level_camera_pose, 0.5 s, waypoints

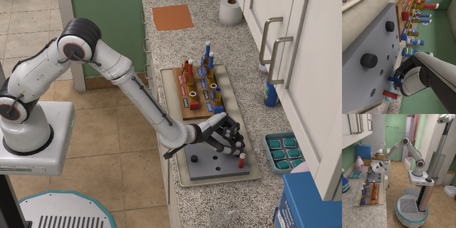R 228 1290 1122, 81 55 -18, 22 0 98, 7, tips 21 51 176, 34 81 178, 9 77 177, -14 57 87, -30 57 79. Camera 1352, 0 71 71, 100 0 0
R557822530581555482522500598007t500500500i500500500m500500500r500500500l500500500

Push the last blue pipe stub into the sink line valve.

R556811537581555482522500598000t502515495i498490496m500493496r500501494l500502494
